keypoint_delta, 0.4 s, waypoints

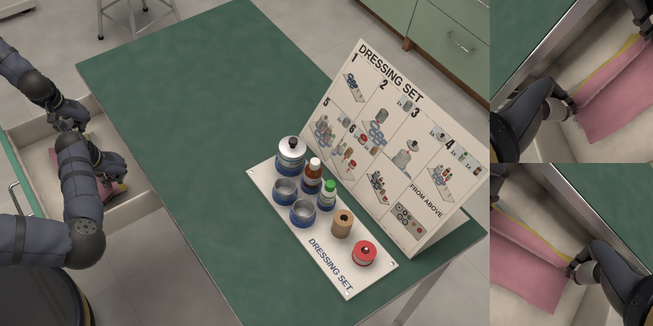R -372 1162 762, -21 96 -16, 76 26 60, 0, tips 14 41 125, 17 51 126, 6 45 63, -10 43 56, -22 42 51. L -492 1167 921, -27 95 -14, -84 -31 -45, 0, tips 14 -41 125, 17 -52 126, 6 -45 63, -10 -43 56, -22 -42 51. Base. Camera 1895, 0 82 58, 100 0 0

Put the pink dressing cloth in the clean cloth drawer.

R502503502499499499499499499t503520493i504482492m500500500r499500500l500500500 L504503502497498499497499499t503480492i503520491m500501500r500500500l500500500 B500500500
